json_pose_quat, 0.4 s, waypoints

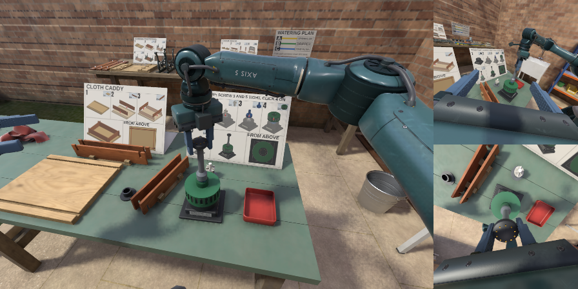R 508 -45 1049, 0 0 -100, 28 -96 0, 44. L 505 316 1142, 28 -96 -7, -96 -29 2, 110. Base. Camera 116 -16 1340, 80 -15 -59, -19 -98 0
{"right": {"position": [0.508, -0.045, 1.049], "rotation": [0.001, 0.990, 0.144, 0.001], "gripper": 0.044}, "left": {"position": [0.505, 0.316, 1.142], "rotation": [0.413, 0.590, -0.432, 0.543], "gripper": 0.110}, "base": [0.000, 0.000, 0.000]}

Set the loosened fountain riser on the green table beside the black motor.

{"right": {"position": [0.508, -0.045, 1.052], "rotation": [0.000, 0.968, 0.250, -0.002], "gripper": 0.031}, "left": {"position": [0.504, 0.316, 1.142]}}
